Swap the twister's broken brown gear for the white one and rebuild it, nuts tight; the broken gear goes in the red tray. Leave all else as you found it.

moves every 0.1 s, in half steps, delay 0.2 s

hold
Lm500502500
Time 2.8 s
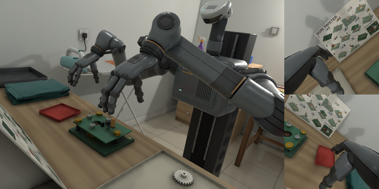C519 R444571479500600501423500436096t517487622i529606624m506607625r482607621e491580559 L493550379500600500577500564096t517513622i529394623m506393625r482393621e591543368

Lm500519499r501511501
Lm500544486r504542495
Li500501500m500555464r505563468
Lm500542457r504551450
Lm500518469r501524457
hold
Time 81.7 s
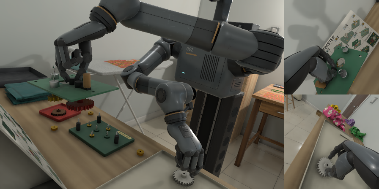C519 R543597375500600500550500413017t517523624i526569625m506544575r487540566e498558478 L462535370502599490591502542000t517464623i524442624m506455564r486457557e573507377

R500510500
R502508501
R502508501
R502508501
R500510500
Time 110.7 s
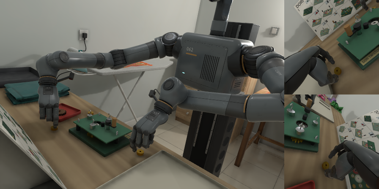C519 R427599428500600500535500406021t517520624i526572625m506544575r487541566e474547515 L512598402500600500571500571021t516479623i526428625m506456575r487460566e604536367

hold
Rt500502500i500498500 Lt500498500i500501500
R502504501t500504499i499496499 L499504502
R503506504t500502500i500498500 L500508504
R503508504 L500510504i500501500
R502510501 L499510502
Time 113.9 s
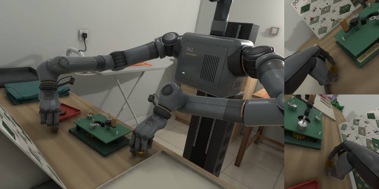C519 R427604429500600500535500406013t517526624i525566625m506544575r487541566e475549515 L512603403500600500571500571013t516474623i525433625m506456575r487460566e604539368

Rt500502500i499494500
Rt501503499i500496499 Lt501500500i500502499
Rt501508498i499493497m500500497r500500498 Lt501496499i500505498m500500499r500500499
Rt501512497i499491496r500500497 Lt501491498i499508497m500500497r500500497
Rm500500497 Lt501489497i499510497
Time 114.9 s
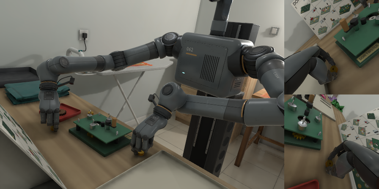C519 R427604429500600500535500406008t516529623i525563625m506544570r487541561e475549515 L512603403500600500571500571008t516471623i525437625m506456570r487460562e604539368

R506440501m500500497r500501497 L495440502m500500497r500499497
R513422500 L487418502
R533418497m500500497r500501498 L464420504m500500497r500499498e465464497
R556430493499500497500 L440438507e437472507
R574460489 L425476510
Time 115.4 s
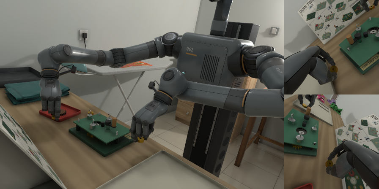C519 R429589428499600500534500406008t516529623i525563625m506544565r487542558e473546518 L509588403499600500571500571008t516471623i525437625m506456566r487459558e603535367

R579492488 L425510514t503490498m500499498r500499499
R562520490 L439518522
R538530493 L459512526500500500500
R517520498 L479506518
hold
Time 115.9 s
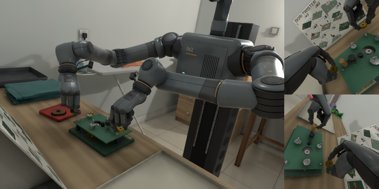C519 R447585425500600500534500406008t516529623i525563625m506544564r487542557e474548526 L491585408500600500571500571009t516472623i525437625m506455563r486458556e586533371

hold
hold
hold
R500500500t504511497m500501499r500501500
hold
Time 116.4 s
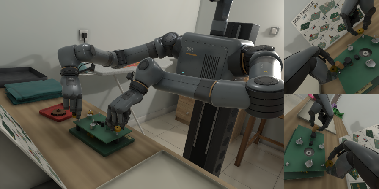C519 R448586425500600500534499406008t516529623i525563625m506544564r487542557e475549526 L490585409500600500571500571009t516472623i525437625m506455563r486457556e582534373

hold
hold
R502500501
R504502505 L500502504
R506502506 L500504509
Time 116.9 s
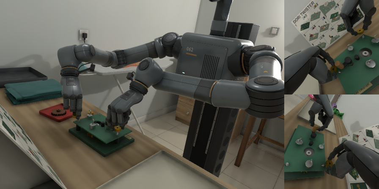C519 R448586425500600499535499406009t517529623i525563625m506545563r486543557e475549526 L490585409500600500571500571009t516472623i525437625m506455563r486457556e583534373

R508502506 L500504509
R508504506t502510498 L501504507
R506504506 L502504505
R504506505 L500506504
R501508503 L501508503
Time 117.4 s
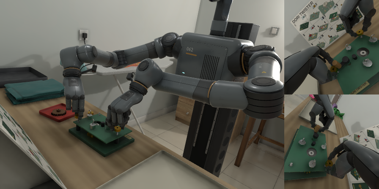C519 R450587427500600499534499406009t517528624i525563625m506545563r486543557e475550528 L490587411500600500571500571009t516472623i525437625m506455563r486457556e582535373

R500508500 L500510500
R500508500 L500508500
R502510501 L500508500
R502510501 L500508500
R500508500 L500506500
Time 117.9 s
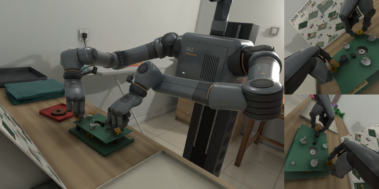C519 R450589427500600499534499406009t517528624i525563625m506545563r486543557e476550529 L490589411500600500571500571009t516472623i525437625m506455563r486457556e581536374

hold
hold
Rt501508498i499491497 L501502498t501492498i499507498
R498502499502500501500t501503499i500497499 Lt501497499i500502499
R483502498t500499500i500501500 Lt500501500i500499500
R471500496t500498500i500501500 L502502501t500501500i500499500
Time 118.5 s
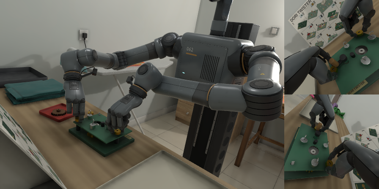C519 R450591427500600500534499406009t517528624i525563625m506545563r486543557e476551529 L490590411500600500571500571009t516472623i525437625m506455563r486457556e582537374

R482500475t500497500i500501500 L500502509t500502500i500499500e492494502
R508500459t500497500 L497502519t500503500i500498500
R545498492t500497500i500504500m500499504r500499503 L485500510i500498500
R563498540m500500506r500499505e507504565 L477498492
R537498563t506502500m500499505r500499504 L499496472i500498500m500501504r500501503
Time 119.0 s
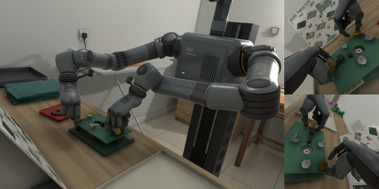C519 R450591422499600500534501406017t511522623i525567625m506545564r486542557e475551524 L488591413500600500571499571014t516475623i525433625m506455563r486457556e579537375

R486498556t507506500 L531496458i500499500r500501504
R444498507t502502500m500499503r500499503 L544498473t499496500
R434502454t500501500i500499500m500500505r500499504 L536502505
R459500436i500497499 L502504535t500499500m500500504r500501503
R516504449i499494499 L466502547m500500506r500501505e449500523
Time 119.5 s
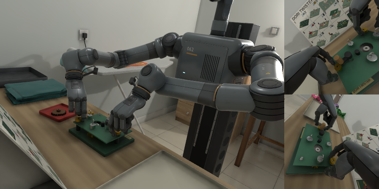C519 R449590430500600500535500406019t518524624i526575626m506543570r487541563e476550532 L494590408500600500571500571016t517476624i525432625m506456567r487458560e585536372

R556498498i500499499m500500501r500500501 L454498530e456496519
R566494546m500500501r500500501 L466498496
R536498564 L501496464m500500502r500500501
R487496550t506505500 L535496451r500500501
R446500503t501501500r500500501 L544500471
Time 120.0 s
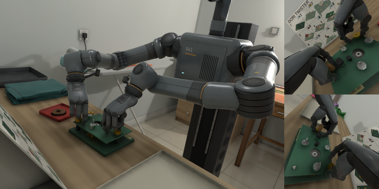C519 R454591428500600500535500406018t515522624i525569624m506544574r487541566e476551529 L486590412501600500571500571016t517476624i525432625m506456573r487459565e578537375

R433502456 L535502507
R460502438i500497500 L501504537m500500501r500500501e482502509
R516504449i499494500 L464502547e449500523
R556500496i500499500m500500501 L454498530i500501500
R566496546 L468498496i500503499
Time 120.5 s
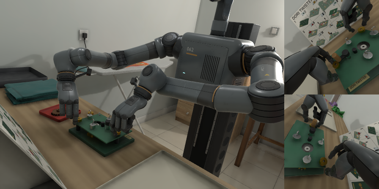C519 R446591422501600500535500406016t517524624i526569625m506544574r487541567e475550523 L492590411500600500570500571017t517476624i526429625m506456574r487460566e585536373

R536498564 L501496464
R486496552t505505500e502488544 L535498451
R445500505t501502500 L545500470
R433502456 L533502506
R459500436 L501504537
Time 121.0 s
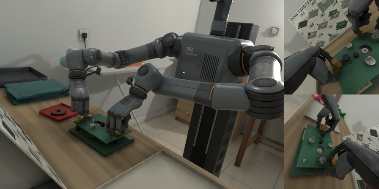C519 R451590433500600500534500406016t517524624i526569625m506544575r487541567e476550535 L491590408500600500571500571017t517478624i525432624m506456575r487460567e583536373

R514504448i500494500 L465502549
R554500497i500498500 L454498530i500501500e455498521
R566496546 L466496496
R538498565 L501496464
R489498551t506505499i500501500 L535498451
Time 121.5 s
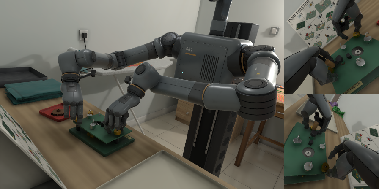C519 R451591424499600500534500406019t510520624i525568625m506544575r487541567e475550524 L487590414501600500571499571016t517476624i526431625m506456575r487460567e579537375

R444500502t501501500 L545500470
R433502456501498498500 L533502506
R458500437 L499504536e479502509
R514504448i500494499 L465504549
R556500498i500498500 L457498529
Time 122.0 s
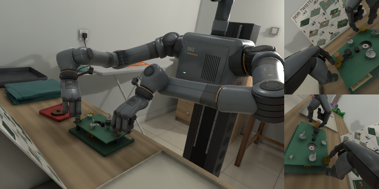C519 R445591424501600500536500407016t517524624i526570625m506544575r487541567e475550523 L494590410500600500570500571017t517476624i526430625m506456575r487460567e584536373

R566496546499502502500 L467496494i500503500
R536498564e506498574 L499496463
R487498550t506505499 L534498452
R446500503t501502500 L545500470
R434502454 L536502505t498496499e521496491
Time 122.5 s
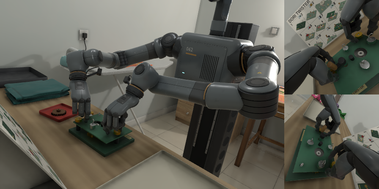C519 R452591433500600500535500406016t517524624i525568625m506544575r487541567e476550535 L490590409500600500571500570019t518479624i525432625m506456575r487460567e583536373

R458498437t499500500 L501504537t500499500e479500509
R513504450 L463502548
R554500497 L454500530
R567496545 L466498496
R538498565 L501496464
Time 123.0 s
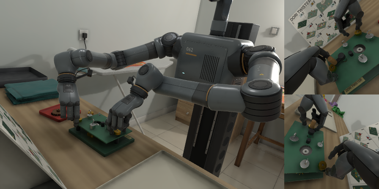C519 R448591421501600500535500406015t515524624i525568625m506544575r487541567e475550522 L489591414500600500571499571016t517476624i526430625m506456575r487460567e581537374

R488498553t506505500 L535496451
R446500503t502501500 L545500470e543490478
R434502454 L536502505t498496499
R459500436 L501502537t499499500
R513502450t499500500 L466504547
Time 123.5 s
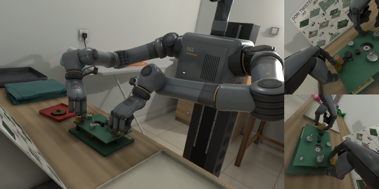C519 R449591430501600500535499406018t517524624i526573626m506544575r487541567e476550532 L494590408500600500571500571016t517477624i525431625m506456575r487460567e585536372

R556500498 L455500528
R566496546 L466498496
R536498564t506502500 L500496466
R487498550t506505500 L534496452e545486474
R446500503t502502500 L545500470t499498499
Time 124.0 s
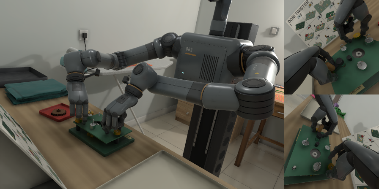C519 R455591428500600500535500406018t514521624i525568625m506544575r487541567e476551529 L486590413501600500571499571016t517477624i525431625m506456575r487460567e578537376

R433502456 L536502505
R458502437t499500500 L501504537
R514508448e497496462 L463502548
R555500495 L454498530
R566496546 L467498494
